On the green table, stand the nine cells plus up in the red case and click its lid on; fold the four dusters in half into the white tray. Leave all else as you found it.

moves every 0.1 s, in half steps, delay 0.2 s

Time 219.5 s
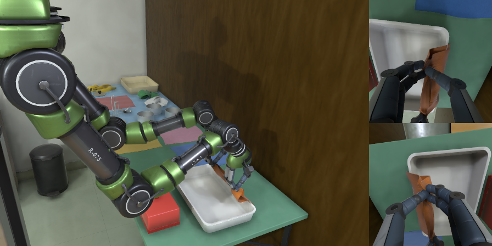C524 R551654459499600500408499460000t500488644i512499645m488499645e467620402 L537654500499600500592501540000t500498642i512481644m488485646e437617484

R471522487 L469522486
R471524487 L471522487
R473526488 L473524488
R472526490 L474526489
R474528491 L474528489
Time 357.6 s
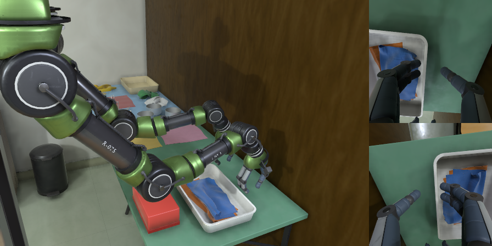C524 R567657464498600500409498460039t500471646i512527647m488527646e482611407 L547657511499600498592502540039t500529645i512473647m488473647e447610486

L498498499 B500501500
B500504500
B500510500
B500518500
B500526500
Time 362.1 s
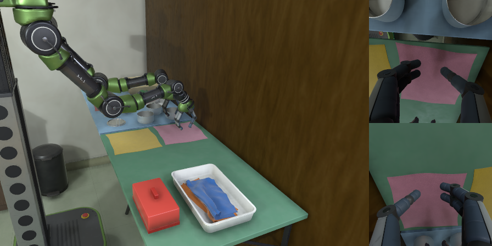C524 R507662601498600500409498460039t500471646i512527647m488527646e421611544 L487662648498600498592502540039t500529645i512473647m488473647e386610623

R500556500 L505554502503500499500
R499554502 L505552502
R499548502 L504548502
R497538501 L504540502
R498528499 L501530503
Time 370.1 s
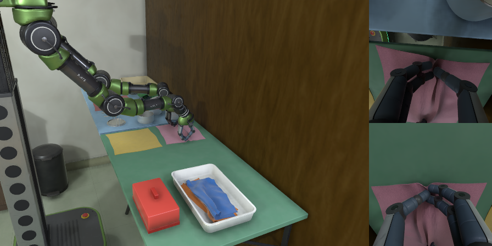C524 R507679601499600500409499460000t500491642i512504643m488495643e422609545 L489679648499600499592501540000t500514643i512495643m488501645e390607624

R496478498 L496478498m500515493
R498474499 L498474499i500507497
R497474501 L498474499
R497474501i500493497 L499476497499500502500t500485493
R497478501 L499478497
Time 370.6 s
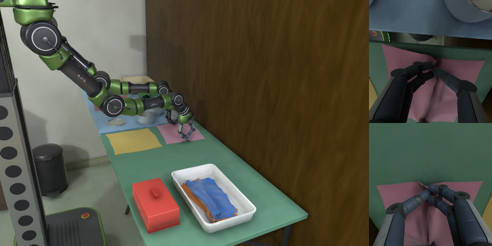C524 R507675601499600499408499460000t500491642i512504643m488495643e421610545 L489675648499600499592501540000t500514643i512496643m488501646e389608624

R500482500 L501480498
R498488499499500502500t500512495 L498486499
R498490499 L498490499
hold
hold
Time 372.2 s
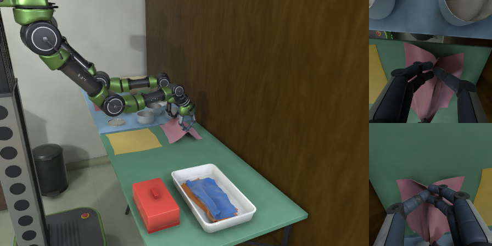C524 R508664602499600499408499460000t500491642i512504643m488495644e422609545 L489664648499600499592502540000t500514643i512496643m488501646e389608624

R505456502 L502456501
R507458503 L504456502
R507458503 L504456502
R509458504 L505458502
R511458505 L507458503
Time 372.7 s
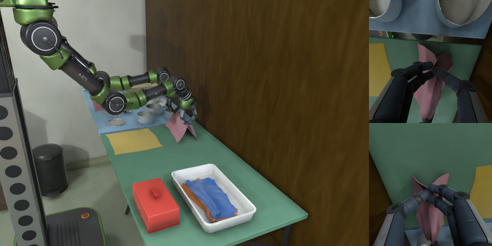C524 R510655603499600499408499460000t500491642i512504643m488495644e424607546 L490655648499600499592501540000t500514643i512496643m488501646e390607624

R513460506 L511460505
R516462507 L513462506
R515466506 L514466508
R514472504 L512472507
R509478504 L509480504
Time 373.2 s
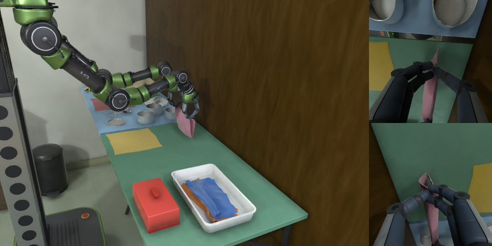C524 R513647604499600499408499460000t500491642i512504643m488495644e427604548 L492647649499600499592501540000t500514643i512496643m488501646e392605624

R507484503 L507484503
hold
hold
hold
hold
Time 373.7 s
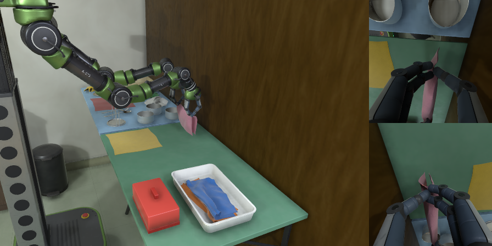C524 R515644605499600499408499460000t500491642i512504643m488495644e429602549 L494644650499600499592501540000t500514643i512496643m488501646e395602625

hold
hold
hold
hold
hold
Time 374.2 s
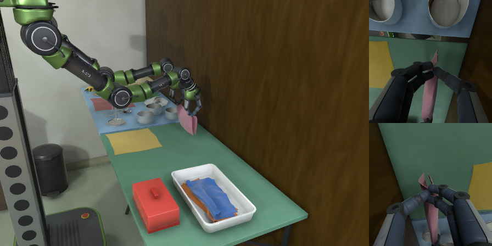C524 R515644605499600499408499460000t500491642i512504643m488495644e429602549 L494644650499600499592501540000t500514643i512496643m488501646e395602625

hold
hold
hold
hold
hold
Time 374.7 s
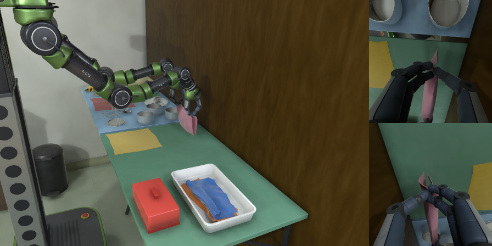C524 R515644605499600499408499460000t500491642i512504643m488495644e429602549 L494644650499600499592501540000t500514643i512496643m488501646e395602625

hold
hold
B500499500
B500495500
B500488500
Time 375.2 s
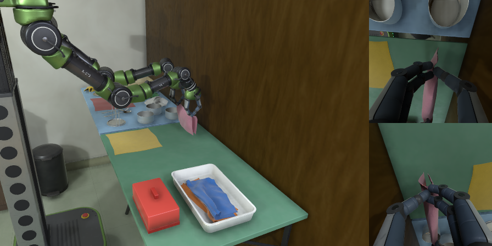C524 R515644605499600499408499460000t500491642i512504643m488495644e429602549 L494644650499600499592501540000t500514643i512496643m488501646e395602625

B500480500
B500473500
B500466500
B500460500
B500454500
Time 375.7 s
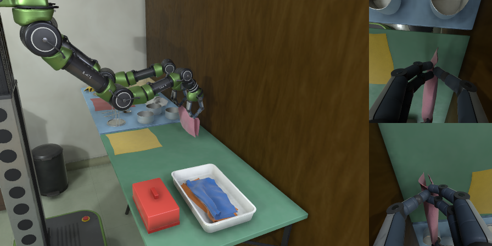C524 R520644595499600499408499460000t500491642i512504643m488495644e434602539 L499644640499600499592501540000t500514643i512496643m488501646e399602615

B500449499
B500443499
B500439499
B500435500
B500433500
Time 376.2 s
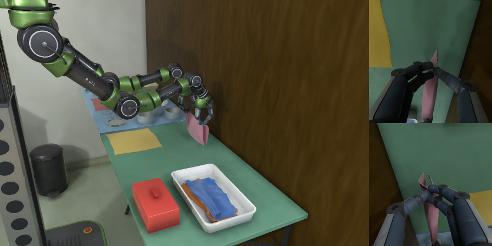C524 R531644569499600499408499461000t500491642i512504643m488495644e445602513 L510644614499600499592501540000t500514643i512496643m488501646e411602589

B500430500
B500429499
B500428499
B500428499
B500428500
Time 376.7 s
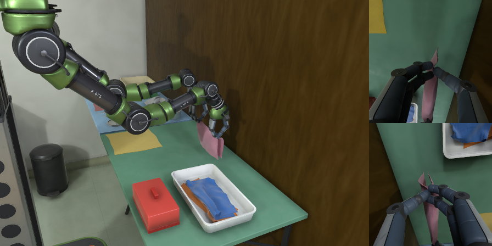C524 R545644538499600499408499461000t500491642i512504643m488495644e457602486 L524644583499600499592501540000t500514643i512496643m488501646e423602562

B500429500
B500432500
B500435499
B500439499
B500442500
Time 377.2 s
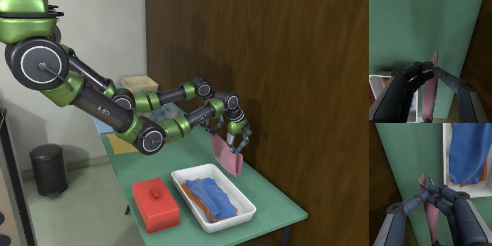C524 R560644503499600499408499461000t500491642i512504643m488495644e472602451 L539644548499600500592501540000t500514643i512496643m488501646e438602527

B500447500
B500453500
B500459499
B500465500
B500472500
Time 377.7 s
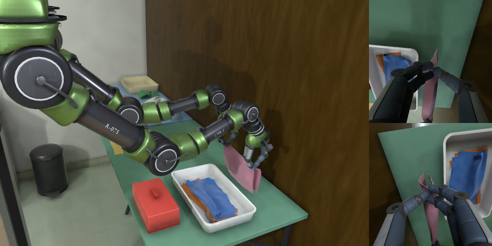C524 R571644477499600499408499461000t500491642i512504643m488495644e484602424 L551644522499600500592501539000t500514643i512496643m488501646e450602500

B500479500
B500486499
B500493500
hold
hold
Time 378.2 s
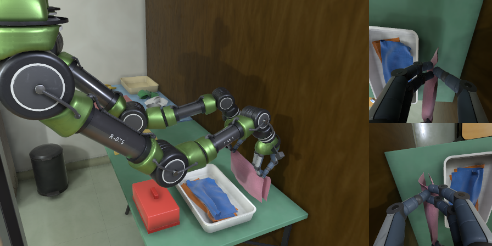C524 R576644465499600499408499461000t500491642i512504643m488495644e490602411 L556644511499600500592501539000t500514643i512496643m488501646e456602487

hold
hold
hold
R493502495 L493500495
R485504494 L485504494
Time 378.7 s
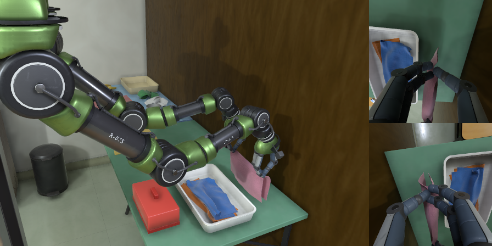C524 R576644466499600499408499461000t500491642i512504643m488495644e490602411 L555644511499600499592501539000t500514643i512496643m488501646e456602487

R475510491 L475510491
R470514489500498500500 L470514489
R465516485 L464514487500498500500
R465514485 L463514484
R463512484 L463510484
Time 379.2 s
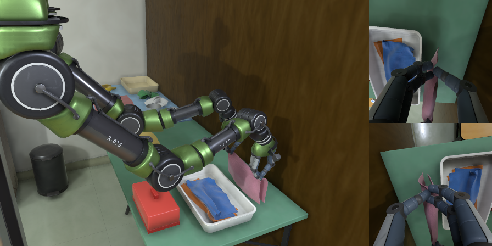C524 R572646464499600499408499460000t500491642i512504643m488495644e486606409 L551646510499600499592501540000t500514643i512496643m488501646e452606486

R463508484 L462510483
R461506485 L461508485
R459506484 L461506485
R459506484 L459506484
R461506485 L459504484
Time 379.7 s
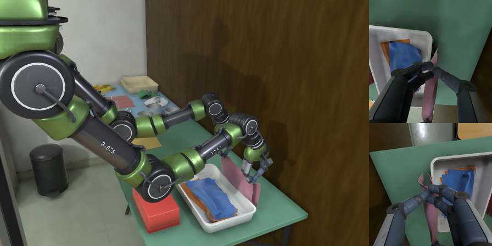C524 R565648462499600499408499460000t500491642i512504643m488495644e481610406 L545648507499600499592501540000t500514643i512496643m488501646e447611484

R461506485 L461506485
R463506486 L461508485
R463510484 L463510484
R465514485 L463514484
R465518485 L467518486
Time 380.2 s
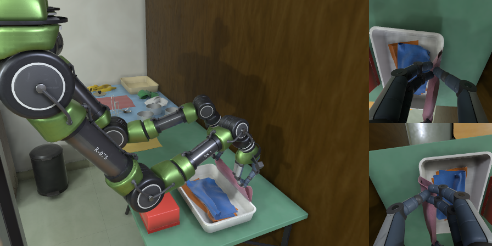C524 R557650458499600499408499460000t500491642i512504643m488495644e474616402 L536650503499600499592501540000t500514643i512496643m488501646e438617482

R467522486 L467520486
R467522486 L469522486
R469524486 L469524486
R471524487 L469526486
R471526487 L471526487
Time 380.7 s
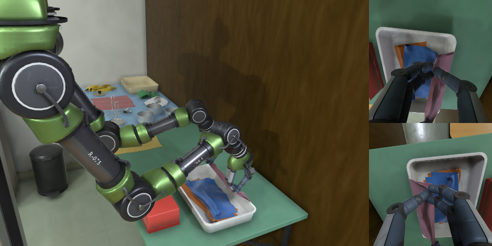C524 R550655455499600499408499460000t500491642i512504643m488495644e468620398 L530655501499600499592501540000t500514643i512496643m488501646e431621480

R473526488 L473528488
R474530489 L474530489
R476532490 L474532489
R476532490 L476532490
R476530490 L475532491
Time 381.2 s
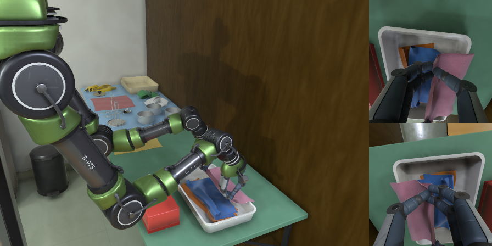C524 R545661453499600499408499460000t500491642i512504643m488495644e463623394 L524661498499600499592502540000t500514643i512496643m488501646e425623478

R474530489 L474530491
R473528488 L474528489
R473526488 L471528487
R469522486 L471524487
R467520486 L467522486
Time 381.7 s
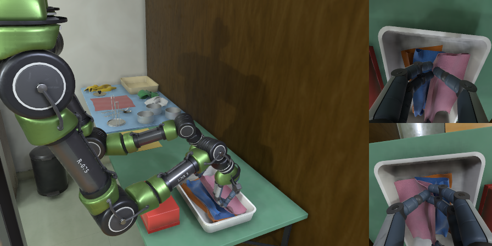C524 R540667451499600499408499460000t500491642i512504643m488495644e458625391 L519667496499600499592502540000t500514643i512496643m488501646e419626477

R465516485 L465516485
R465512485 L463512484
R467508486 L467508486
R473504488 L473504488
R478502490 L480502491
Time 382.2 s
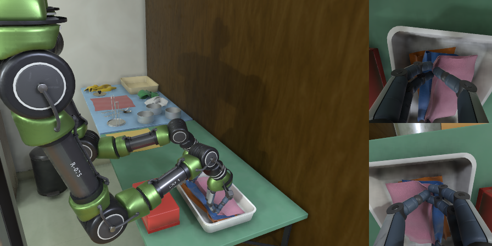C524 R534671448499600499408499460000t500491642i512504643m488495644e452628387 L513671493499600499592501540000t500514643i512496643m488501646e412628476

R485502494 L485502494
R491500496
L495500498
hold
hold
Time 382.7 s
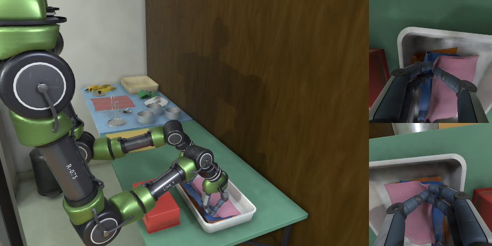C524 R531671447499600499408499460000t500491642i512504643m488495644e450628385 L510672492499600499592502540000t500514643i512496643m488501646e410628475

hold
Rt500510495i500494497m500492495 Lt500486494i500505498m500512493
Rt500503499i500501500m500503499 L500498500t500493498i500498501m500501497
Rt500494503i500510503m500516503 Lt500501501i500490503m500487500
Rt500491503i500512503m500515502 L502498501t500504503i500488504m500483501
R496498498t500491503i500511503m500515502 L500498500t500506503i500489503m500483501
R495494498m500510501 L498494499i500494501m500491501
R491490496t500498501i500502501 L495490498i500498500
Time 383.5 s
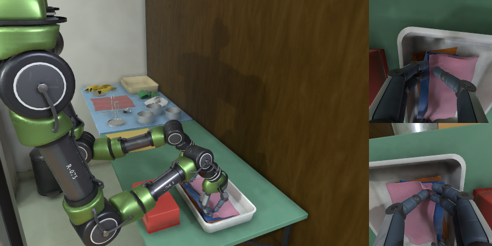C524 R531671447499600499408499460011t500484645i512514646m488510646e450628385 L510671492499600499592502540013t500516645i512485647m488486646e410628475

R487484494 L491484496
R487476494 L489476495
R489468495 L489468495m500501500
R493456497 L493458497
R498448499 L498448499
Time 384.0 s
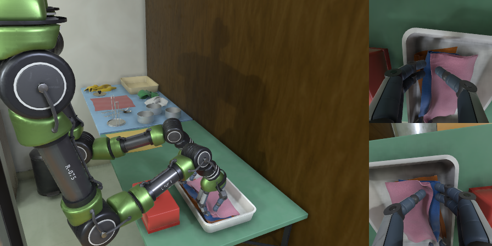C524 R529668446499600499408499460017t500482646i512516647m488516646e449629384 L509668492499600499592501540017t500518646i512483647m488483646e409629475

R504440502 L504442502
R507440503 L507440503
R509448504 L509446504
R507458503 L507454503
R505470502 L505466502
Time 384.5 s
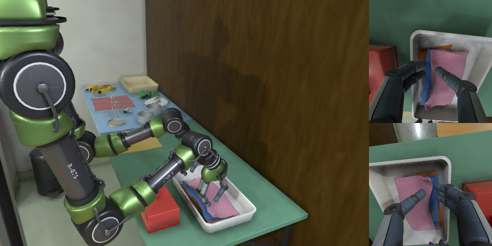C524 R530657446499600499408499460017t500482646i512516647m488516646e451628387 L510657492499600499592501540017t500518646i512483647m488484646e412628476

R504480502 L504476502
hold
R500494500
hold
hold
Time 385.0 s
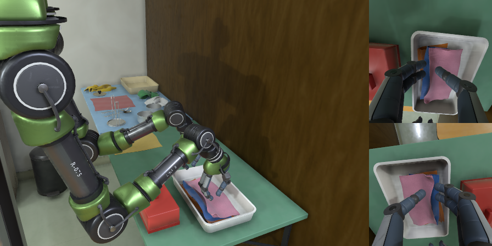C524 R531653447499600499408499460017t500482646i512516647m488516646e453627388 L511653492499600499592502540017t500518646i512483647m488484646e415627476

hold
B500502500
B500507500
B500514500
B500521500
B500529500
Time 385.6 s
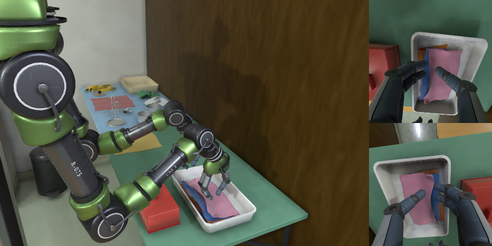C524 R530653449499600500408499460017t500482646i512516647m488516646e452627391 L510652494498600500592502540017t500518646i512483647m488484646e414627479

B500536500
B501542500
B501548501
B500553501
B500558500
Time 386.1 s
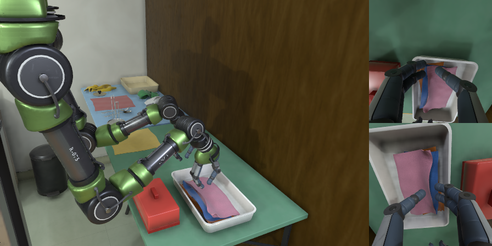C524 R523653465499600499408499460017t500482646i512516647m488516646e446627404 L503652510499600500592502540017t500518646i512483647m488484646e408627492

B501562500
B501566500
B500569501
B500571501
B501572500
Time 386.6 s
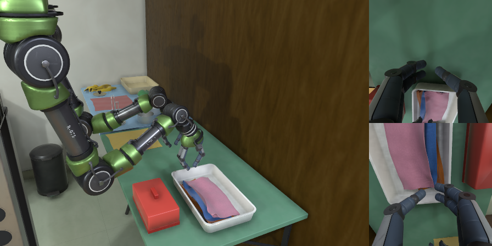C524 R509653498499600499408499460017t500482646i512516647m488516646e431627440 L489653544498600499591502540017t500518646i512483647m488484646e393627528

B501573500
B500573500
B500572501
B501571500
B501568500
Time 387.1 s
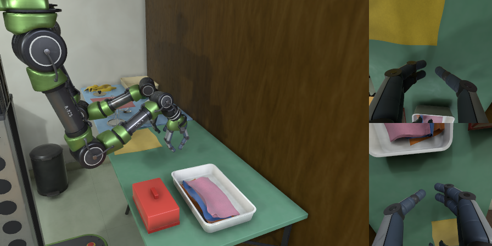C524 R493653534499600499408499460017t500482646i512516647m488516646e416627475 L473653580499600499591502541017t500518646i512483647m488484646e377627563

B501565500
B500561501
B500557501
B500552500
B501546500
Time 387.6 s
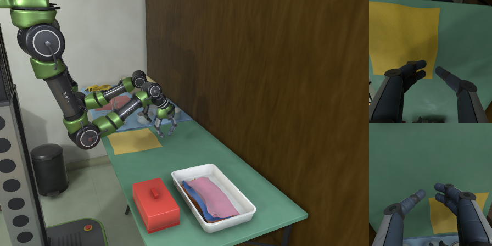C524 R481653563499600499408499460017t500482646i512516647m488516646e405627501 L461653609499600499591502541017t500518646i512483647m488484646e366627589

B500540500
B500534501
B500527500
B501519500
B500512500
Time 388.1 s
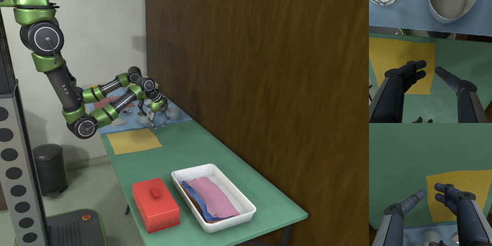C524 R472653585499600499408499460017t500482646i512516647m488516646e395627525 L451653630499600499591502541017t500518646i512483647m488484646e356627613

hold
hold
hold
R492502494t500492500i500508500m500509500 L492502494t500508500i500492500m500491500 B500501500
R482506492t500487500i500514500m500514500 L482506492t500513500i500487500m500486500
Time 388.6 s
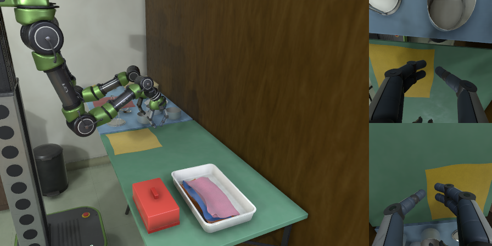C524 R471653587499600499408499460017t500482646i512516647m488516646e393627528 L450652633499600499591502541017t500518646i512483647m488484646e355627616

R469510486 L469510486
R459512480 L459514480
R453516473 L452516475
R450518469 L451518472
R451518472 L452518475
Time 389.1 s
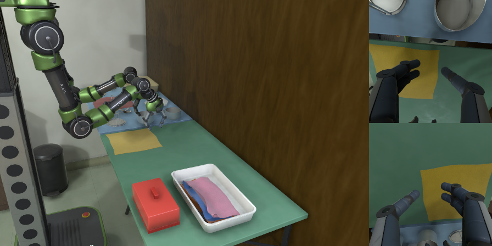C524 R465655585499600499408499460043t500469646i512530647m488529646e388629524 L444655630499600499591502541043t500530646i512471647m488470646e348629615

R451518472 L452518475
R450518474 L452518475
R451518472 L450518474500502500500
R451518472 L450518474
R453518473 L452518475
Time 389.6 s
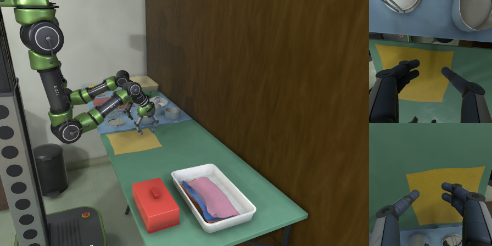C524 R455659579499600499408499460044t500469646i512530647m488530646e379630517 L435659625499600499591501541043t500531646i512471647m488470646e338630613

R458516477 L458516477
R463512480 L464512482
R473508486 L473508486
R481506489 L481506489
hold
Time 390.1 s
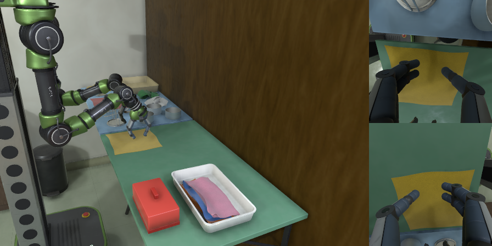C524 R447662575499600499408499460044t500469646i512530647m488530646e373631511 L427662621499600500592501540043t500531646i512470647m488470646e330631613

L495502498
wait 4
L498500499
hold
hold
R498506499 L498506499
R496514498 L496514498
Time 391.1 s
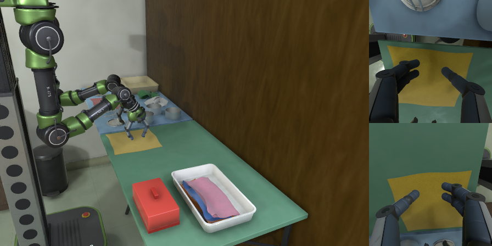C524 R446663574499600499408499460044t500469646i512530647m488530646e371630509 L426663620499600499592501540043t500531646i512470647m488470646e327631613

R496526498 L494526499
R495534498 L494534499
R495540498 L492538499
R495540498 L495540498
R496540498 L493540497
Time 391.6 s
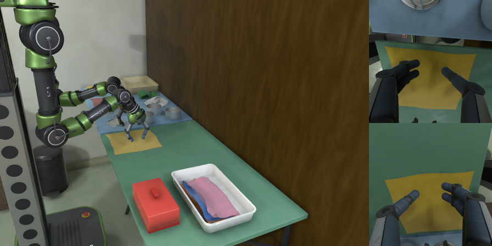C524 R445667573499600499408499460044t500469646i512530647m488530646e370630508 L425667620498600500592502540043t500531646i512470647m488470646e325630613

R496540498502502501500 L493542497
R496536498 L492536499
R496530498 L494530499
R496522498 L496520500
R496516498 L496514498
